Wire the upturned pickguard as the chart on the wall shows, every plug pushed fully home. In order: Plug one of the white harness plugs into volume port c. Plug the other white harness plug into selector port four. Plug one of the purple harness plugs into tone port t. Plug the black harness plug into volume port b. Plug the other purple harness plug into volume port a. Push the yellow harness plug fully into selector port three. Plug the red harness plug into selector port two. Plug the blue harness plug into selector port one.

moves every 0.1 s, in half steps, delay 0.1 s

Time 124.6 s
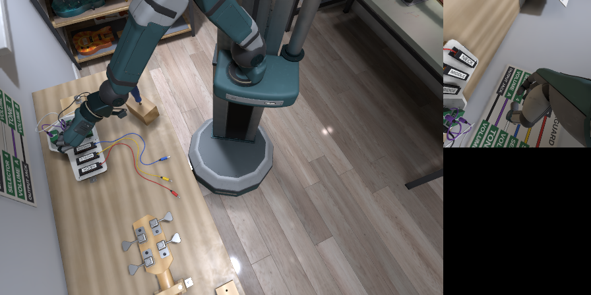C565 R387677332416551516484504401010t517529607i517565608m506543574e487583385

B500500578
R501500499 B500500580
B500500580
B500500579
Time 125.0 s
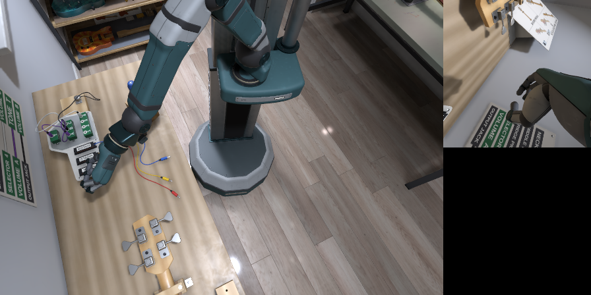C565 R414677301414551495509504400010t517529607i517565608m506543574e498583376

B500500577
B500500575
B500500570
B500500564
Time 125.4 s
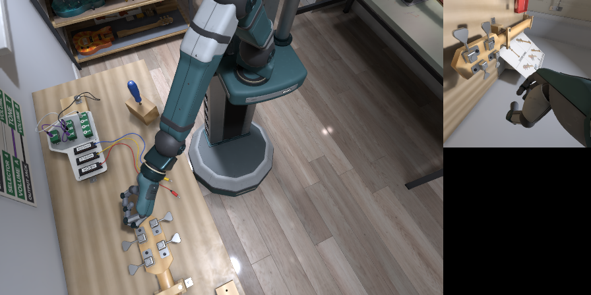C565 R445677278418551476531504405010t517529607i517565608m506543574e509583371

B500500558
B500500550
R500500500 B500500541
B500500532
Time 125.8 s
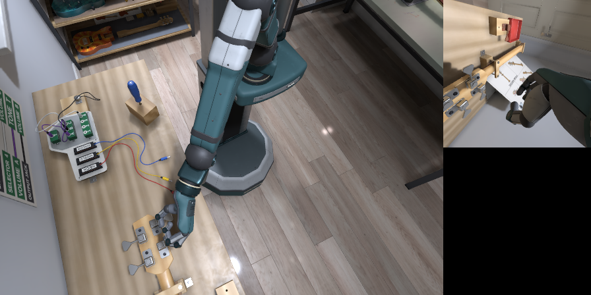C565 R468677267422551463545504411010t517529607i517565608m506543574e518583368

R497500500 B500500523
B500500514
B502500505
R500500500 B509500500
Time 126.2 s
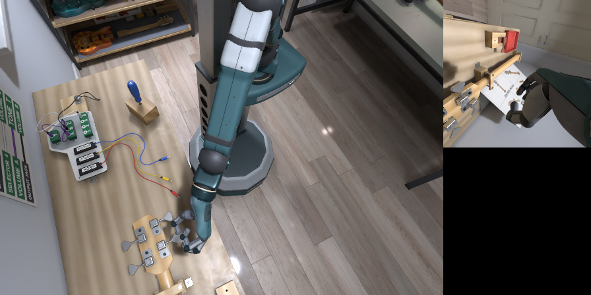C565 R476677264424551459549504413010t517529607i517565608m506543574e521583368

B519500499
B531500499
B542500499
B550500499
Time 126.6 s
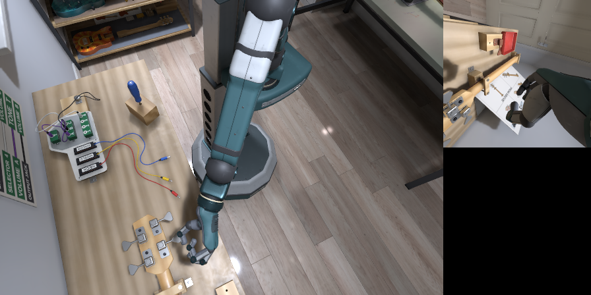C565 R482677254424551460549504413010t517529607i517565608m506543574e528583357

B557500500
B562500500
B565500500
B565500500
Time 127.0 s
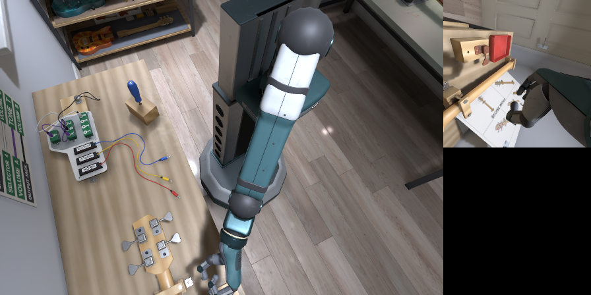C565 R497677232424551460549504413010t517529607i517565608m506543574e542583335

B564500500
B560500500
B554500500
R499498501 B546500500
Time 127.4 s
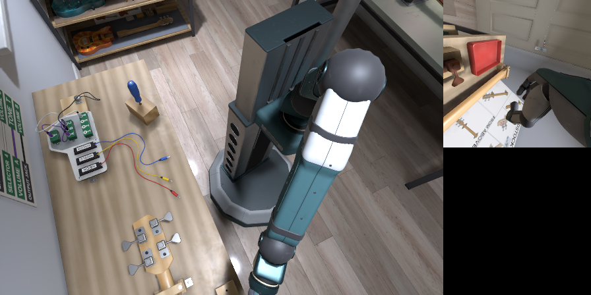C565 R512678210424551460549505413010t517529607i517565608m506543574e557583313

B536500500
B526500500
B514500500
B504500498
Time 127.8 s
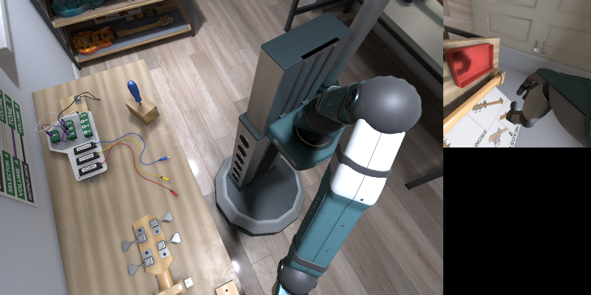C565 R519677200424551460549505413010t517529607i517565608m506543574e564583304

B500500492
B500500482
B500500472
R500500500 B500500462
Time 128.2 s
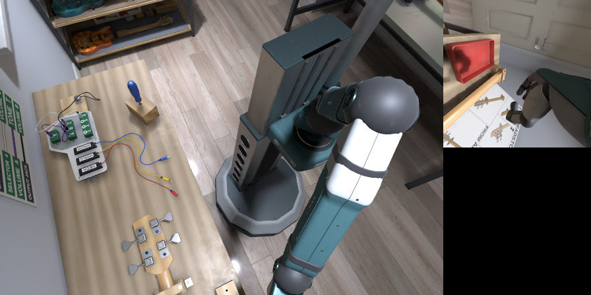C565 R511677203422551464545505411010t517529607i517565608m506543574e561583304

R497500503 B500500453
B499500446
B499500439
R499498501 B500500433
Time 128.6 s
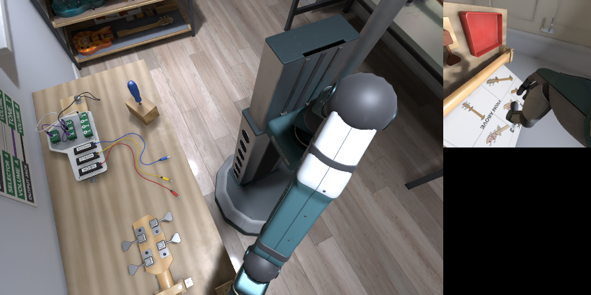C565 R486677215417551477530505405010t517529607i517565608m506543574e552583307

B501500428
R500500500500500500500 B500500425
B500500422
R499500501 B500500420
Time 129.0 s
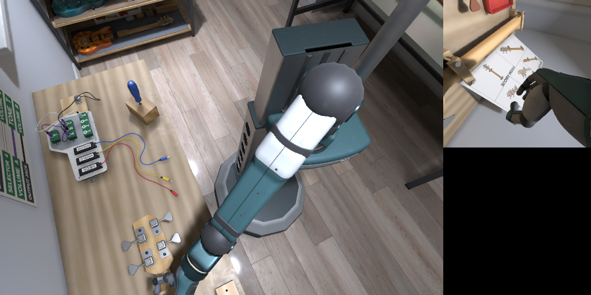C565 R455677238414551496507505400010t517529607i517565608m506543574e541583312

B500500420
B500500421
B500500424
B500500428
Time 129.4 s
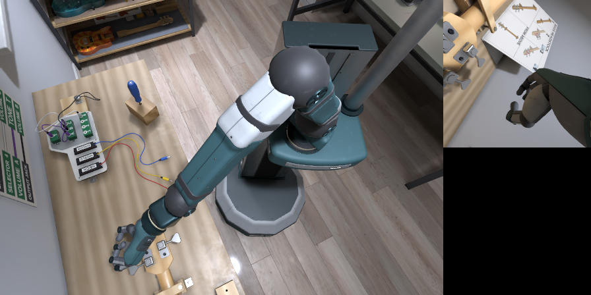C565 R430677269416551517483505401010t517529607i517565608m506543574e530583321

B500500432
B500500438
B500500446
B500500454
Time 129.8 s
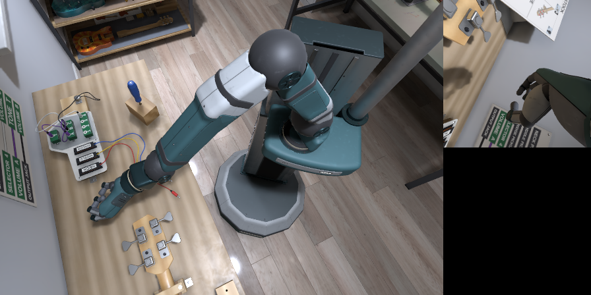C565 R415677298420551532465505406010t517529607i517565608m506543574e523583330

B500500462
R501500499 B500500471
B500500481
B500500491
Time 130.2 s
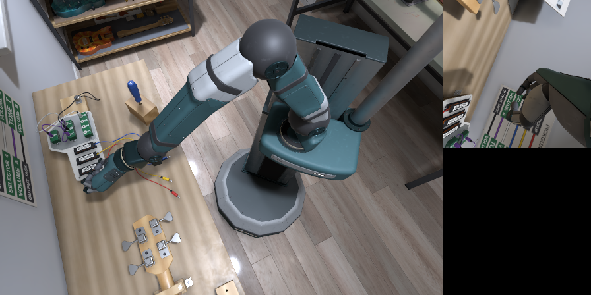C565 R410677312424551539457504410010t517529607i517565608m506543574e521583334

R501500499
hold
hold
hold
R514504503494504494500t500496500i500503500
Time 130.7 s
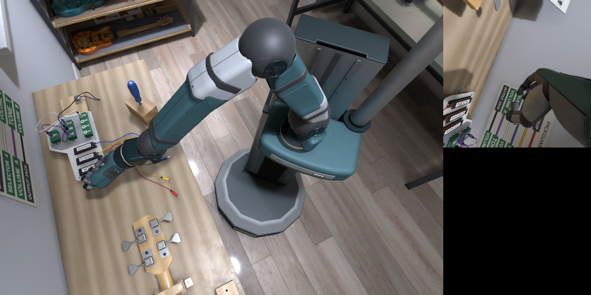C565 R410677313424551540456504410010t517529607i517565608m506543574e521583334

R530510508490506490500
R541524511490508487500
R549542514489508486500
R558558517488510484500
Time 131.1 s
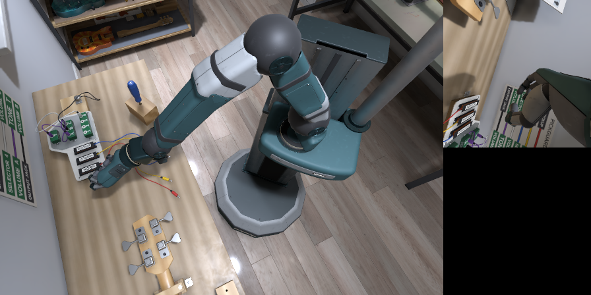C565 R417682314430559539453502412015t517526607i517568608m506543574e523581335

R565566518486512483500
R567572519486512483500
R566574520488512484500
R565576518488512484500
